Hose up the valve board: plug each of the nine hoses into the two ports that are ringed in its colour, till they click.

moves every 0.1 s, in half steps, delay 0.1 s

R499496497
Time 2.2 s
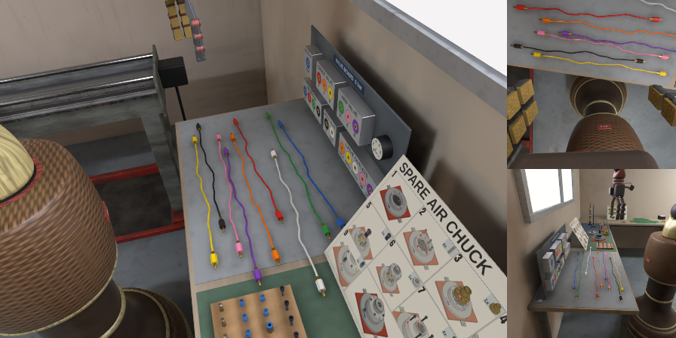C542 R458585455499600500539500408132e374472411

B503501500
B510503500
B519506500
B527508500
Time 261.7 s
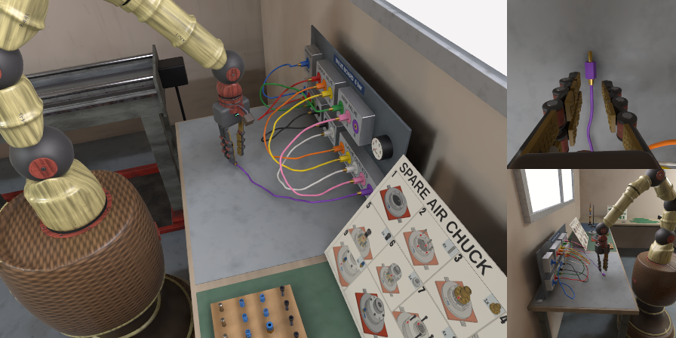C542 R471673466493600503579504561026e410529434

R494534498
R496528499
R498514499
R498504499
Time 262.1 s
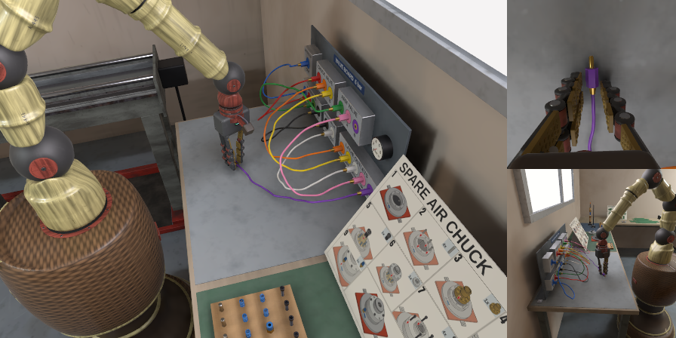C542 R470680467492600504580504560021e413531435

hold
hold
R499500497500500500490
R499500497500500500490
R499500497500500500490
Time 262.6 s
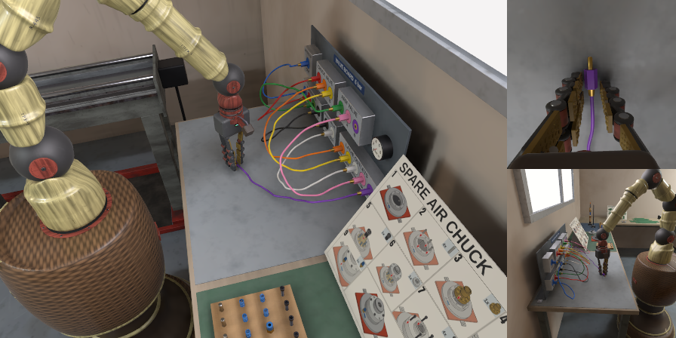C542 R470680467493600504580503560021e413531435

hold
R499498497500500500482
hold
hold
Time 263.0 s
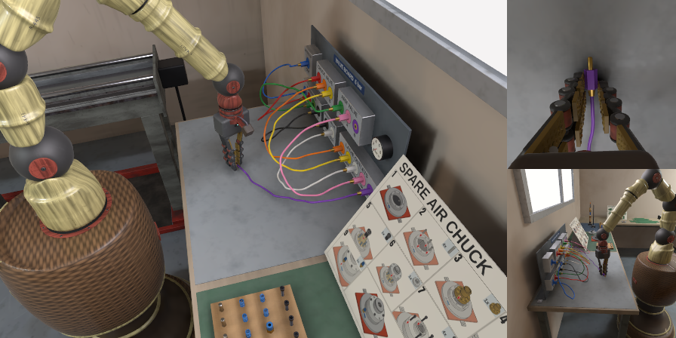C542 R470680467493600503580504560015e413531435

hold
hold
hold
hold
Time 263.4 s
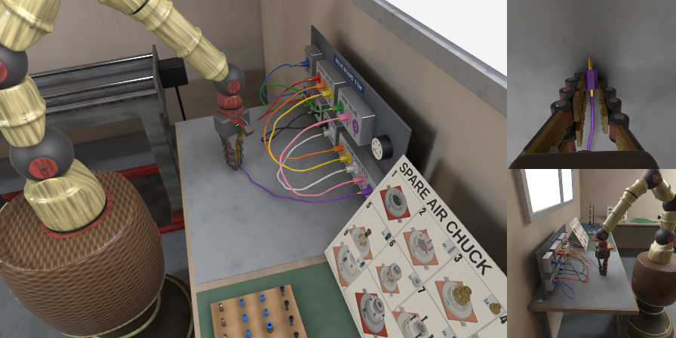C542 R470680467493600503580504560014e413531435

hold
R499486497
R501468496500502500500
R508446488500508500500
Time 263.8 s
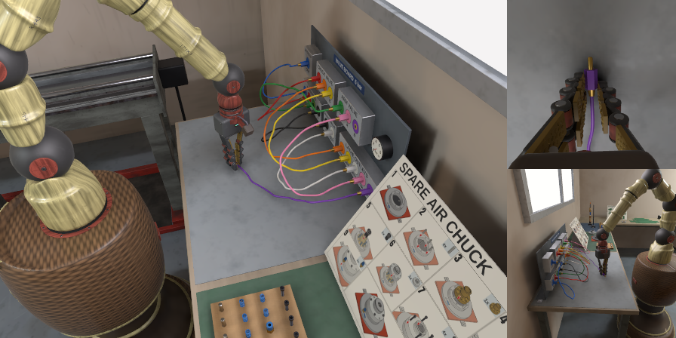C542 R470679467493600503580504560014e412530435

R516430480500516500500
R519430475502526501500
R522438474500534500500
R522446474500538500500
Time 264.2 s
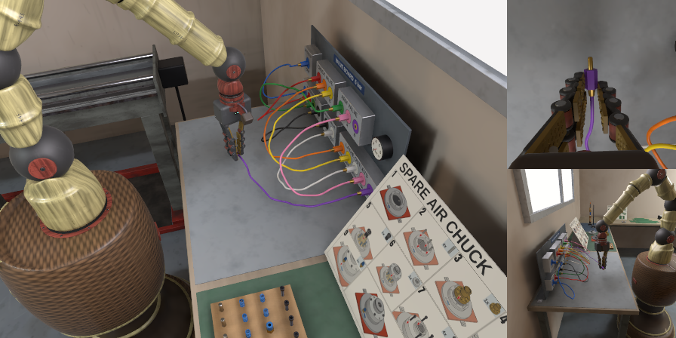C542 R474667464494600505586503550014e407526431

R522446474500538500500
R523446472500536500500
R525446473500536500500
R526446473501538498500
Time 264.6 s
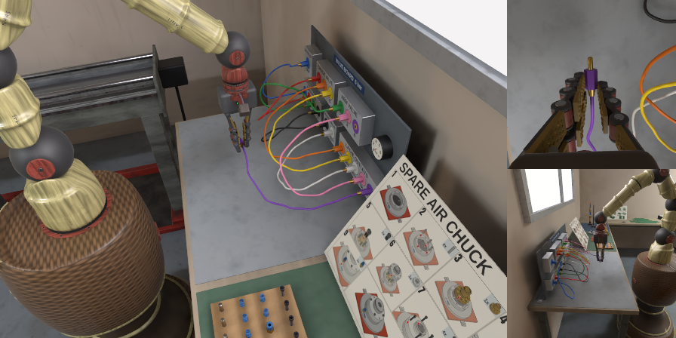C542 R479655458495600507597503524014e403523427

R527448471498538499500
R527448471498536499500
R529450472500536500500
R532452471501538498500
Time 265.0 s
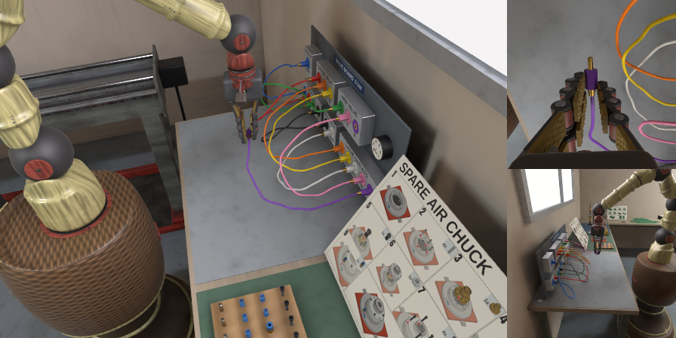C542 R486643452498600507600502493014e400520423

R532452471501538498500
R532454471500536500500
R535454472500536500500
R538458471498538499500
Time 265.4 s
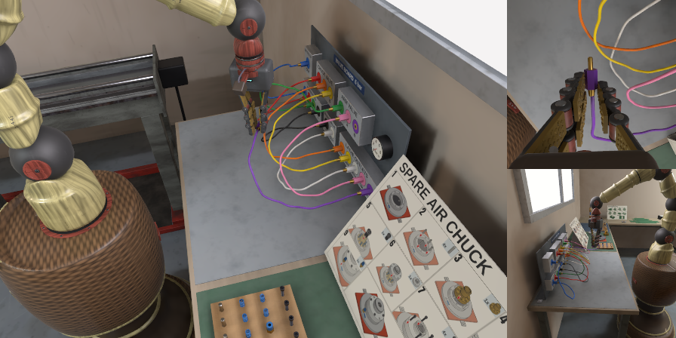C542 R492634447500600508595502469014e400519422

R540458472498538499500
R540460472499536497500
R542466472501536498500
R547468474500536500500
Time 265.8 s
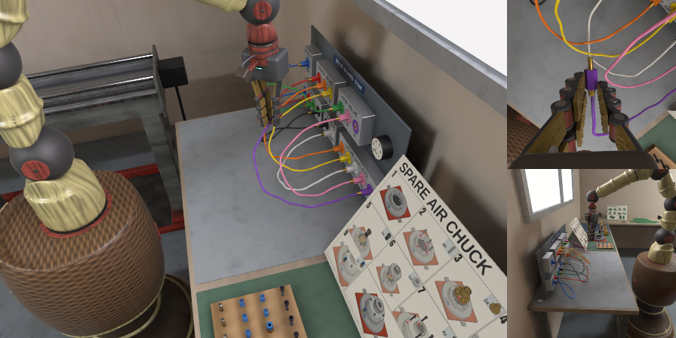C542 R501626441503600507582501443014e402519421

R549474475500538500500
R553482476499538497500
R555488477499536497500
R555496482498536499500
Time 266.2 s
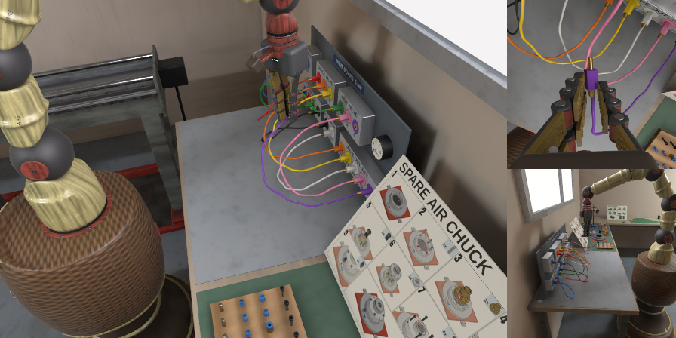C542 R512621436505600505563501422014e409520420

R558506487498538499500
R556516492499538497500
R553524495501536498500
R551534499501532498500
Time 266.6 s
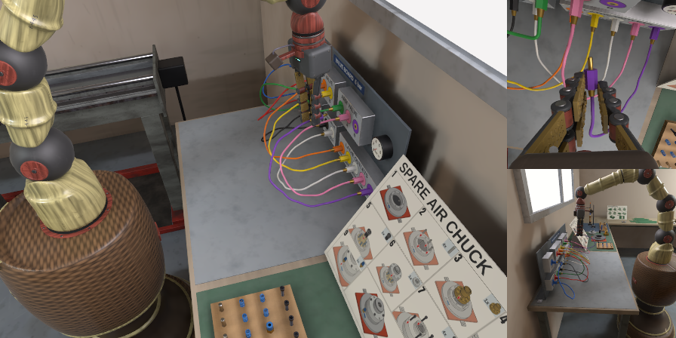C542 R525623433505600503539500408014e420525420

R549540500499526497500
R537534503499516497500
R522522504
R508508503
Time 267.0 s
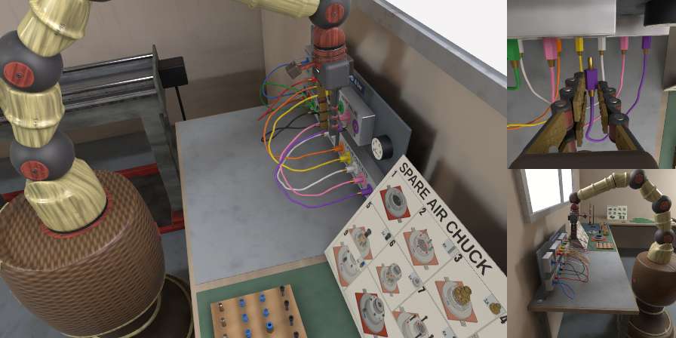C542 R536631433506600501520500402014e431531422

hold
hold
R497496501
hold
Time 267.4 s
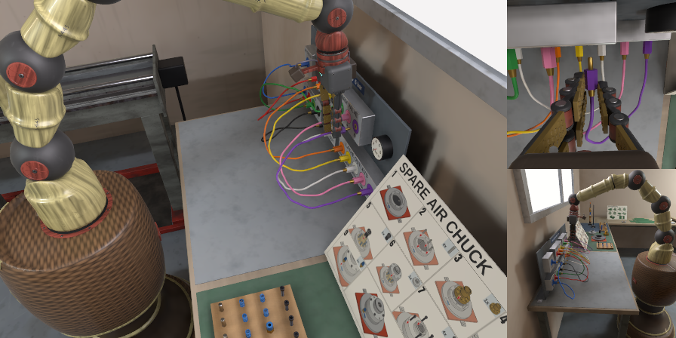C542 R537633434507600501520500402014e432532422

hold
R497496501
hold
R496496501
hold
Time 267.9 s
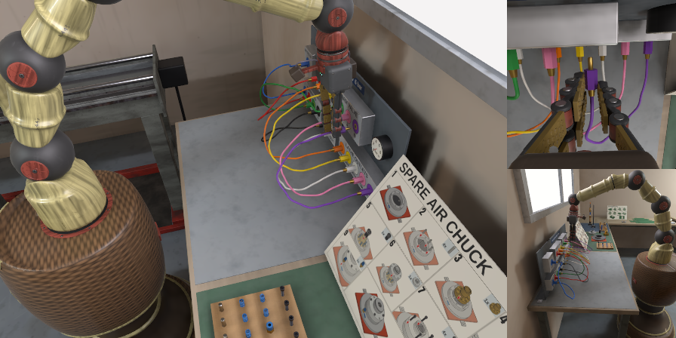C542 R537633434507600501520500402014e432532422

hold
hold
R505496504496500499500
R511494506494500498500
R511494506492500499500
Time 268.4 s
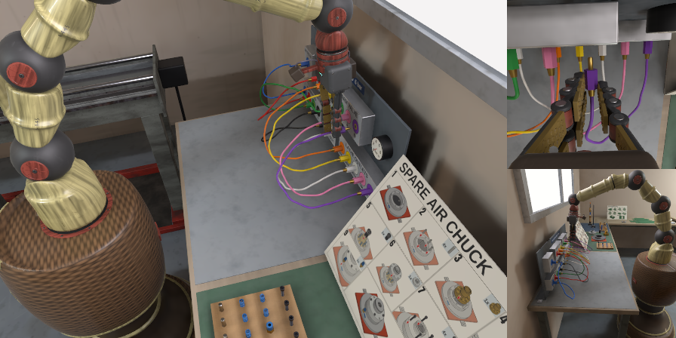C542 R538633434507600500520499402014e432532422

R509496503490500499500
R509496503
R509496503
R510496501501500498500
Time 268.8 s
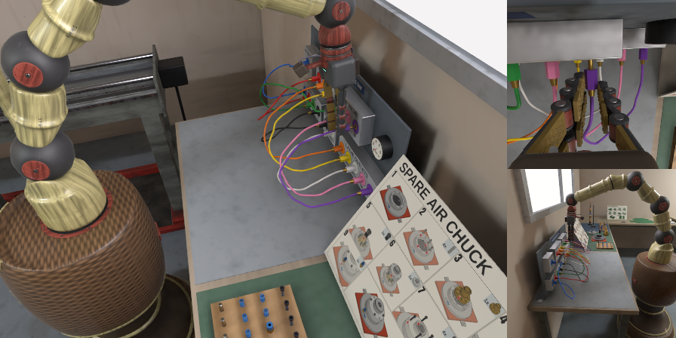C542 R540632435508600495520493402014e434534424

R514496503
R518492504502498494500
R523492506505498493500
R522490504508500494500
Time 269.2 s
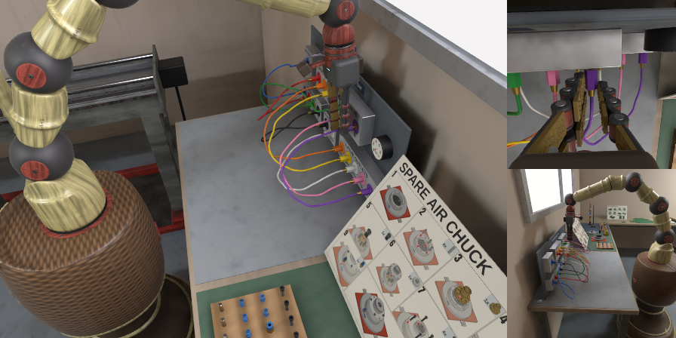C542 R543632435508600495520493402014e436535425

R526488505511500493500
R528488504513500492500
R530488504513500492500
R528488504512500491500
